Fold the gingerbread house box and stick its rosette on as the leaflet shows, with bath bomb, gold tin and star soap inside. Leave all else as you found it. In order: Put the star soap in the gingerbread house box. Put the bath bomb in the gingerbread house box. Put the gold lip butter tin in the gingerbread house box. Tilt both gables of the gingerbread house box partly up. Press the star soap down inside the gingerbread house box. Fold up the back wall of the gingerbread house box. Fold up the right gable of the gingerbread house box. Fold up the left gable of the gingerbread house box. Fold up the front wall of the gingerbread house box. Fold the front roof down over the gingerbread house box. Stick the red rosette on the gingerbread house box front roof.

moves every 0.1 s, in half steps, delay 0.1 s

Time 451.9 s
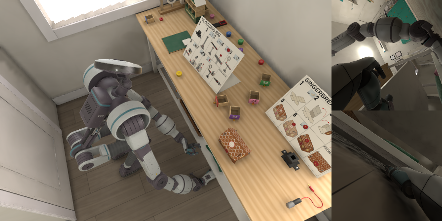C558 R567991377545587521579450536034t572628592i537678619m506686629e455869342 L533921411593474474536547580036t523481641i523403643m509445593e422871495

Ri499498503m500497503
Ri500497503m500497503
Rm500497503
Ri500499501m500497503
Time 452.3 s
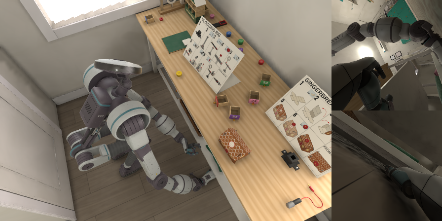C558 R567991377546587521579450536029t572628592i536673625m506682633e455869342 L533921411593474474536547580036t523481641i523403643m509445593e422871495

R500502500m500497502
hold
Rm500498501
Rm500499501
hold
R493500497
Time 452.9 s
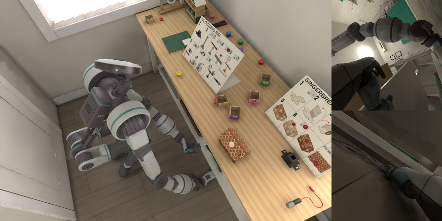C558 R567991377546586521579450536027t572628592i536672626m506678636e455869343 L533921411593474474536547580036t523481641i523403643m509445593e422871495

R484500494
R480502491
R477502491
R477502491
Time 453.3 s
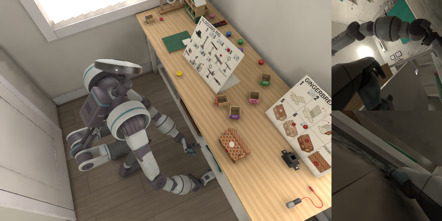C558 R565991376546587521579450536027t572628592i536672626m506678636e453869341 L533921411593474474536547580036t523481641i523403643m509445593e422871495

R476502492
R473504489m500497502
R471504488m501496503
R469504489i500501499m501497503
